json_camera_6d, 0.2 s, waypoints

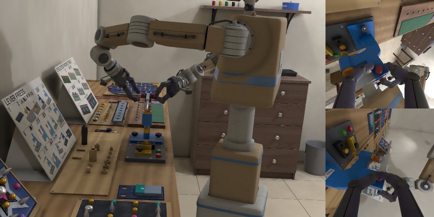R -22 -51 1664, -56 37 -74, 7 -87 -49, 0, tips 0 -6 145, 0 5 145. L -103 -56 1656, 53 59 60, -4 -70 72, 27, tips 0 22 146, 0 -22 146. Base. Camera 562, 5 -97 -24
{"right": {"position": [-0.022, -0.051, 1.664], "rotation": [0.827, 0.321, -0.462, 0.066, -0.871, -0.486], "gripper": 0.000, "thumb": [0.000, -0.006, 0.145], "index": [0.000, 0.005, 0.145]}, "left": {"position": [-0.103, -0.056, 1.656], "rotation": [-0.844, 0.406, 0.349, -0.037, -0.695, 0.718], "gripper": 0.027, "thumb": [0.000, 0.022, 0.146], "index": [0.000, -0.022, 0.146]}, "base": [0.000, 0.000, 0.000]}

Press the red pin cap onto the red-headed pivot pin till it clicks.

{"right": {"position": [-0.022, -0.051, 1.664], "rotation": [0.827, 0.321, -0.462, 0.066, -0.871, -0.486], "gripper": 0.000, "thumb": [0.000, 0.013, 0.134], "index": [0.000, -0.022, 0.128]}, "left": {"position": [-0.107, -0.056, 1.656], "rotation": [-0.846, 0.405, 0.348, -0.037, -0.695, 0.718], "gripper": 0.027, "thumb": [0.000, 0.021, 0.146], "index": [0.000, -0.022, 0.146]}, "base": [0.000, 0.000, 0.000]}
